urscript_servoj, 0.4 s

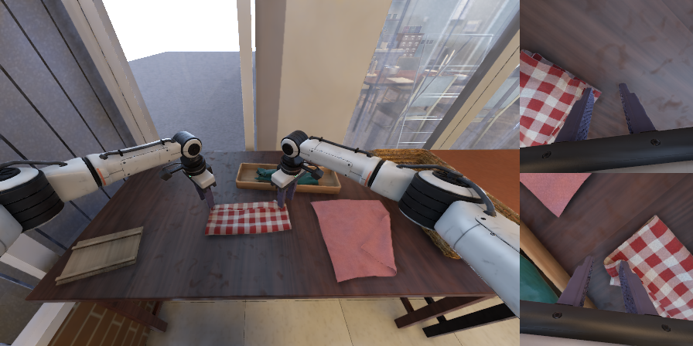R joints 77 14 -84 60 74 -83 3, 593 -98 35, 8 0 -100, -67 74 -6, 42. L joints 81 28 -92 67 82 -77 -4, 595 200 33, 9 0 -100, 69 72 6, 42. Torso joints 359. Base. Head 0 40. Camera 155 0 538, 77 0 -64, 0 -100 0
servoj([1.3407, 0.2464, -1.4577, 1.0473, 1.2889, -1.4510, 0.0580]) # right
rq_move(172) # right
servoj([1.4131, 0.4960, -1.6060, 1.1690, 1.4257, -1.3454, -0.0725]) # left
rq_move(172) # left
set_torso([0.359])
set_base([0.000, 0.000, 0.0000])
set_head([-0.0017, 0.6986])

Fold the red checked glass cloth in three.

servoj([1.3544, 0.2657, -1.3873, 1.1658, 1.3079, -1.5777, 0.5879]) # right
rq_move(135) # right
servoj([1.4461, 0.5312, -1.5601, 1.3050, 1.4570, -1.4615, 0.4839]) # left
rq_move(140) # left
set_torso([0.361])
set_head([-0.0017, 0.6964])
